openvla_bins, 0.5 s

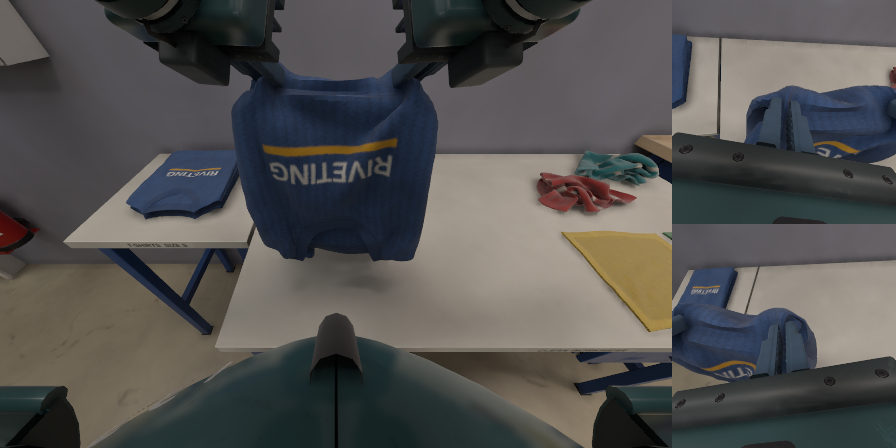R 80 -167 249, -23 -16 96, 96 -20 20, 6. L -78 -171 254, 23 -15 96, 96 20 -20, 8. Base. Head 0 46. Camera 1288, 0 -70 -72

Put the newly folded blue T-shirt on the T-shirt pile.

128 128 128 128 128 128 13 128 128 128 128 128 128 15 127 146 128 128 128
